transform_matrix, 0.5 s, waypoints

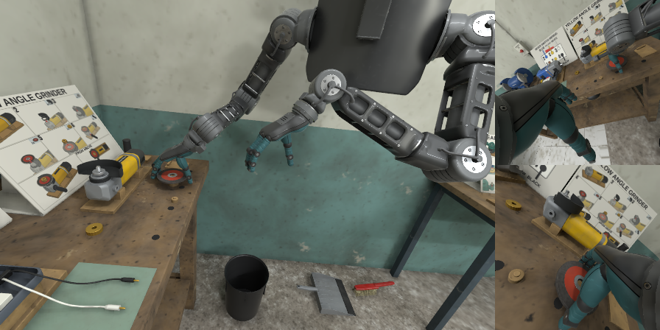R 361 -480 24, -1 -8 -100, 41 -91 7, 96, tips 15 -16 121, 21 109 122, 4 96 125, -12 97 121. L 364 -141 183, 0 0 -100, -68 74 0, 96, tips 15 12 123, 21 -106 124, 4 -106 125, -13 -107 122. Base. Camera 890 15 427, -83 -35 -43, -43 90 10
right matrix: 0.910 0.415 -0.005 0.361 0.413 -0.908 -0.076 -0.480 -0.036 0.067 -0.997 0.024; gripper: 0.096; thumb: 0.015 -0.016 0.121; index: 0.021 0.109 0.122; middle: 0.004 0.096 0.125; ring: -0.012 0.097 0.121
left matrix: -0.737 -0.675 0.001 0.364 -0.675 0.737 0.001 -0.141 -0.002 0.000 -1.000 0.183; gripper: 0.096; thumb: 0.015 0.012 0.123; index: 0.021 -0.106 0.124; middle: 0.004 -0.106 0.125; ring: -0.013 -0.107 0.122
base: 0.000 0.000 0.000

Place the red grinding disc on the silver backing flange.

right gripper: 0.082; thumb: 0.015 -0.003 0.125; index: 0.021 0.104 0.124; middle: 0.004 0.092 0.125; ring: -0.012 0.098 0.121
